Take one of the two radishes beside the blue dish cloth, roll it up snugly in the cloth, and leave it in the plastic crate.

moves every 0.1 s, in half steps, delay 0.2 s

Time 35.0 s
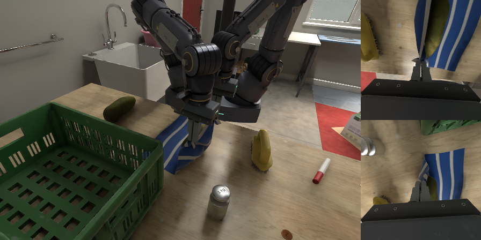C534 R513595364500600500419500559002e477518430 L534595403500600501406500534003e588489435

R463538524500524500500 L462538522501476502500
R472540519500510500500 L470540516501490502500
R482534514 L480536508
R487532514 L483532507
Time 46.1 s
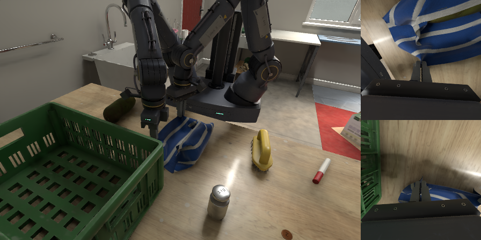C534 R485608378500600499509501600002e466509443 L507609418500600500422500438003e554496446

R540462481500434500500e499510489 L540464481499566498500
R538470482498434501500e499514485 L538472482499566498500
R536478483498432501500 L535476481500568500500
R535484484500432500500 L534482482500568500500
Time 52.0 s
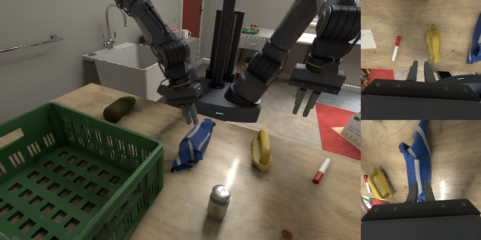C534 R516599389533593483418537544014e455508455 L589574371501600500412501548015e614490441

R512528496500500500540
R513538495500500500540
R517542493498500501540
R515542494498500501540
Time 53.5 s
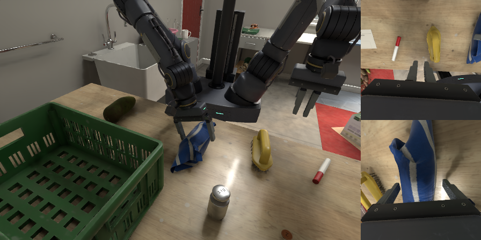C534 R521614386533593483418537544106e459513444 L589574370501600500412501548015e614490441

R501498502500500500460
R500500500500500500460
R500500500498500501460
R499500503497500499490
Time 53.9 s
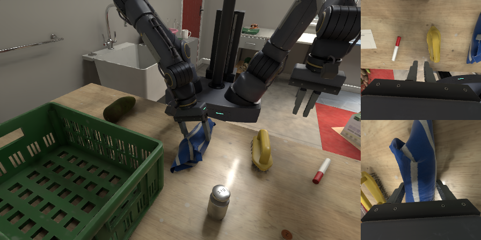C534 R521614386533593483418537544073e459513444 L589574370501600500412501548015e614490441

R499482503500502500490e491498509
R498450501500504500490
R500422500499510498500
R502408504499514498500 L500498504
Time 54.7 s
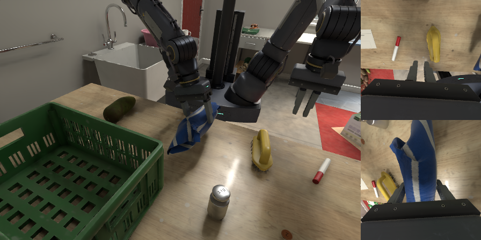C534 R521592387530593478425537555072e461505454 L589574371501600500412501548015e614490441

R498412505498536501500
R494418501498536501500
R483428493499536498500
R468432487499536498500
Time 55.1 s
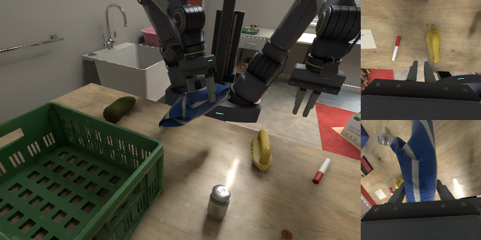C534 R521574387523593471442537573072e466496466 L589574371501600500412501548015e614490441

R450446479498536501500
R432460465498536501500e494502501
R419474457498532501500
R409484451500530500500
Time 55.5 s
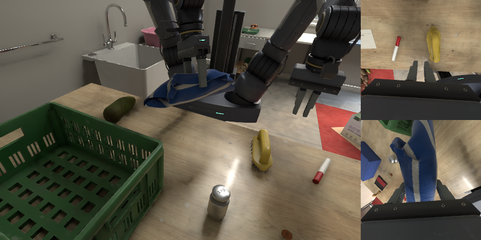C534 R513561383514593466465537586072e469493472 L589574371501600500412501548015e614490441

R409488451500530500500
R409492451498528501500
R409490451498528501500
R409492451498528501500
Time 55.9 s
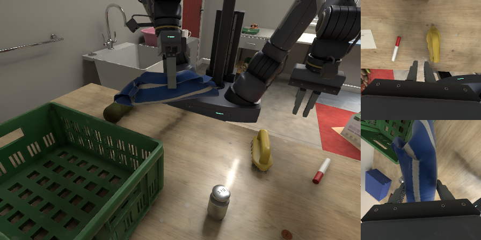C534 R494559372506593464485536592072e467495468 L589574370501600500412501548015e614490441

R411490452498528501500
R410490452498528501500
R410490452498528501500
R410490452498530501500
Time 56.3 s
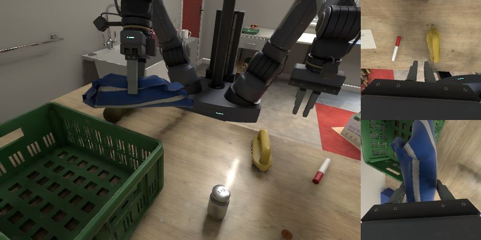C534 R474558361499593463505537593072e465499461 L589574371501600500412501548015e614490441

R410490452498530501500
R411490452498528501500
R411490452498528501500
R418488455498526501500
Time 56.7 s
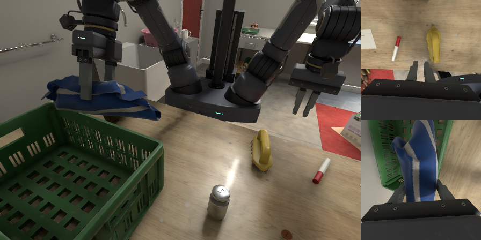C534 R454557350491593465525537590072e464505451 L589574371501600500412501548015e614490441

R430488465498522501500
R464492483
R489492497499504503500
hold
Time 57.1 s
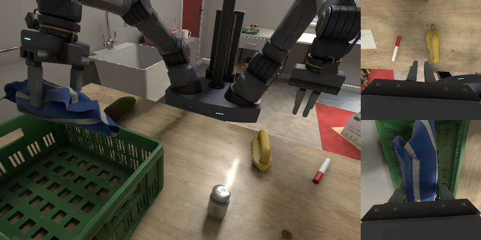C534 R437556340485593467540536584072e464518436 L588574370501600500412501548015e614490441

hold
hold
hold
R497536495
R493576486
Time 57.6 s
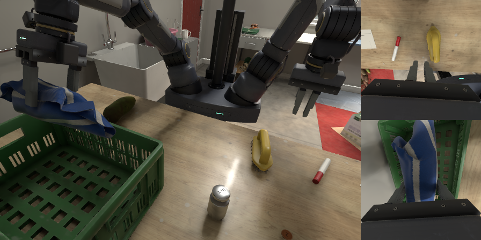C534 R437556340484593467541537584072e465519434 L589574371501600500412501548015e614490441

R490598481e477530490
R490592481
R491590482
R491590482
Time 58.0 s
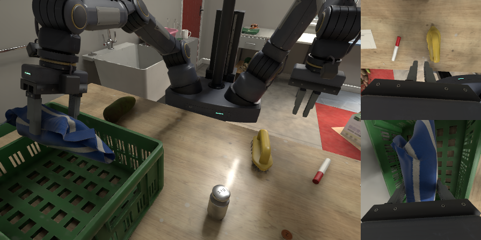C534 R435572336484593467541537584072e462523433 L589574370501600500412501548015e614490441

R490590481
R489586479
R490574481
R490560481
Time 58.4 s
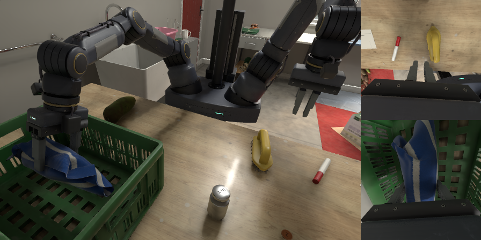C534 R433593331484593467541537584072e459531428 L589574371501600500412501548015e614490441

R491548482
R492542484
R495528491498500501500
R500518500
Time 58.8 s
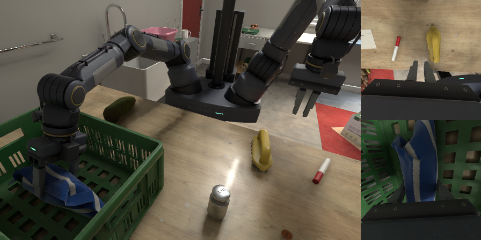C534 R431607327484593467541537584072e460543422 L589574371501600500412501548015e614490441

hold
R501502506
hold
hold
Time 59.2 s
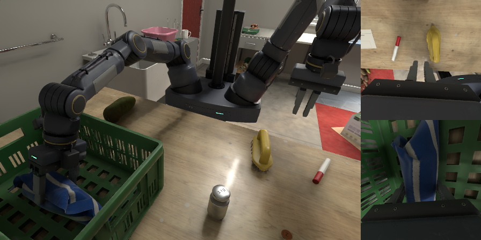C534 R430611326483593466540538583072e460547421 L589574371501600500412501548015e614490441

R502496504500500500500
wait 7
R502496504500500500520
R502498504
hold
hold
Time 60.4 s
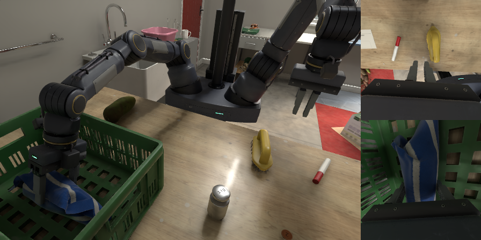C534 R430611326483593466540537584072e460547421 L589574371501600500412501548015e614490441

R499498503
hold
hold
R505486509
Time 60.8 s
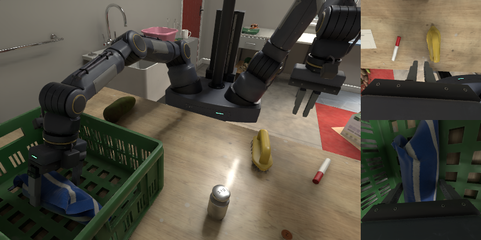C534 R430610326483593466540538583092e460547421 L589574371501600500412501548015e614490441

R507464517
R508438519
R507420517
R506406511
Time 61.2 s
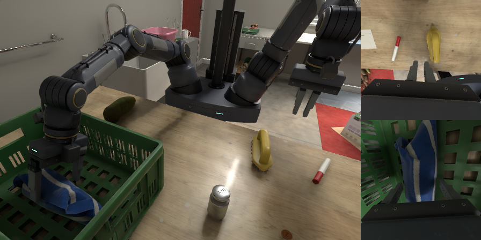C534 R431606328483593466540538583092e460543423 L589574371501600500412501548015e614490441

R504398507
R503404505
R502412504
R501426506
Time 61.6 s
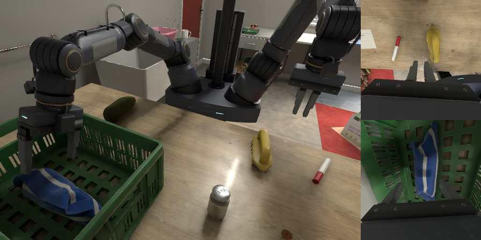C534 R432585329483593466540538583092e462535425 L589574371501600500412501548015e614490441

R506444515
R511462526
R511472535
R511476535
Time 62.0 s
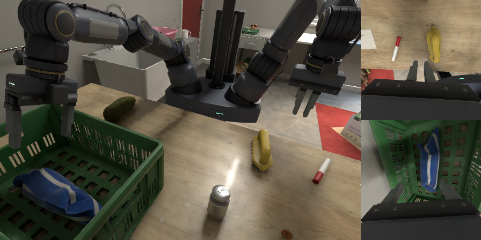C534 R433571331483593466540537584092e466536422 L589574370501600500412501548015e614490441

R513476534
R520480546
R526486567e483432575
R530490584e485430587
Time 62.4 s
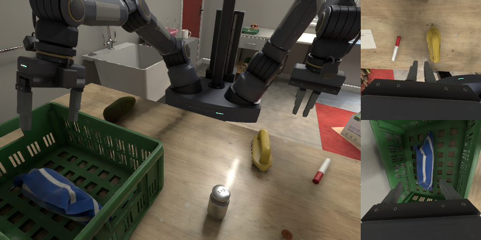C534 R435566338483593466540538583092e463522432 L589574371501600500412501548015e614490441

R535490592
R540490599501500497500
R541492600
R540492599
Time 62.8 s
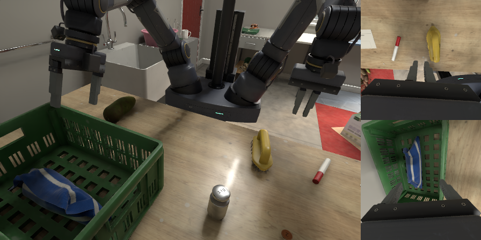C534 R442563356483592466540538583092e461506452 L589574371501600500412501548015e614490441

R540490599
R535492583
R521496548
hold
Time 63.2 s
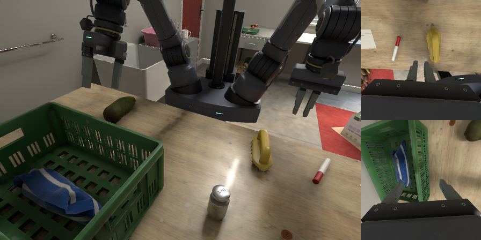C534 R451561377484592466541538583092e464495472 L589574371501600500412501548015e614490441

hold
hold
hold
hold
